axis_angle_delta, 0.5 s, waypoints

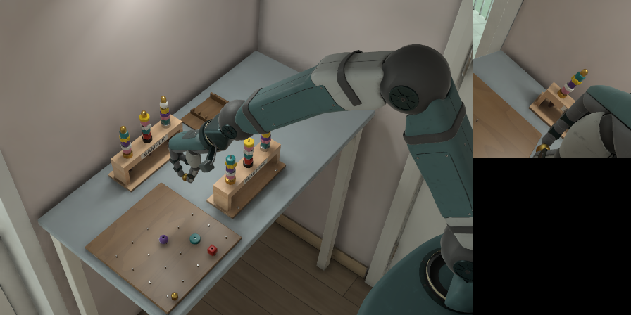R 597 219 130, -1 8 -100, 97 25 1, 2, tips 15 34 125, 16 58 126, 7 44 67. Base. Camera -91 673 1090, 51 -44 -74, -64 -76 2

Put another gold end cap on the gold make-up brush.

position: -3.4 -8.3 6.0; rotation: -0.05 0.04 -1.00 7.3; gripper: 0.1; thumb: 0.1 0.8 -0.2; index: 0.1 -0.7 -0.2; middle: 0.0 0.0 0.1
base: 0.0 0.0 0.0
